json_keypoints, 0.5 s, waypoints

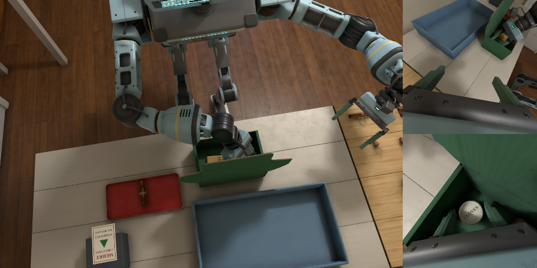R 605 78 35, 37 38 -85, 72 -70 0, 64. L 604 394 185, 31 -65 -69, -90 -44 0, 110. Base. Camera 888 -96 1104, -36 2 -93, 17 99 -4
{"right": {"points": [560.5, 31.6, 136.6, 574.8, 107.1, 35.3, 635.4, 48.3, 35.2]}, "left": {"points": [566.9, 472.2, 268.5, 545.9, 366.0, 185.4, 662.9, 422.7, 185.0]}, "base": [0.0, 0.0, 0.000]}

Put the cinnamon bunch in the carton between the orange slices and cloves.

{"right": {"points": [525.8, -37.4, 200.1, 565.0, 47.9, 114.1, 617.7, -18.1, 114.2]}, "left": {"points": [566.7, 472.0, 268.6, 545.7, 365.8, 185.5, 662.7, 422.4, 185.2]}}
